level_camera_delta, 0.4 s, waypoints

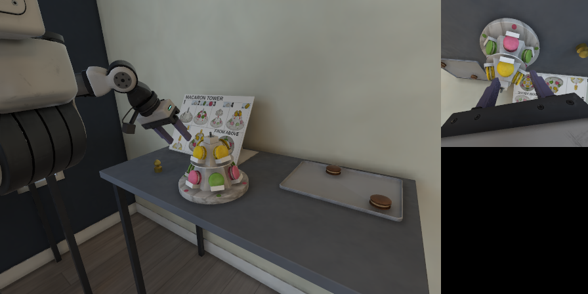R -136 185 639, 44 82 38, -85 25 46, 62. Base. Camera 1225, -2 32 95, 100 5 0

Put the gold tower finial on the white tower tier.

R478507524472455489486 B500500500
